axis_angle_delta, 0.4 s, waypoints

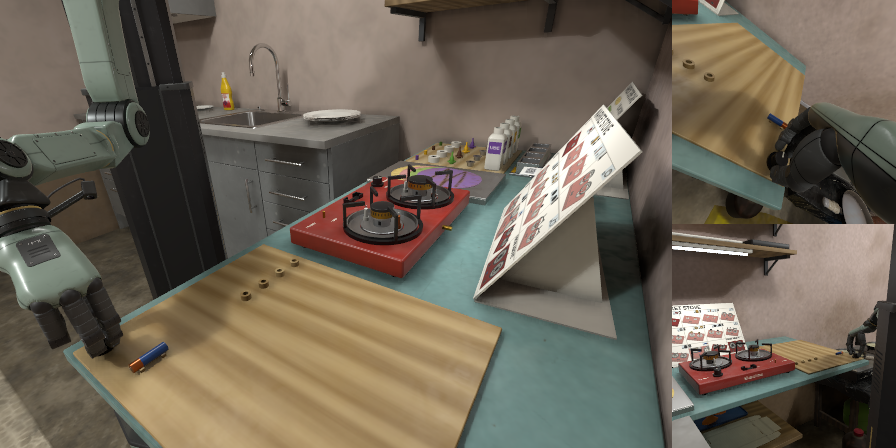R 546 9 34, 0 0 -100, 83 56 0, 25, tips 20 34 149, 31 78 150, 9 77 150, -13 48 80. Base. Camera 1005 258 373, -88 21 -43, 26 97 -4

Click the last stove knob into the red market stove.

gripper: 1.8; thumb: -0.1 0.1 0.0; index: -0.1 -0.8 0.0; middle: 0.0 -0.3 0.0; ring: 0.0 0.0 0.0
base: 0.0 0.0 0.0
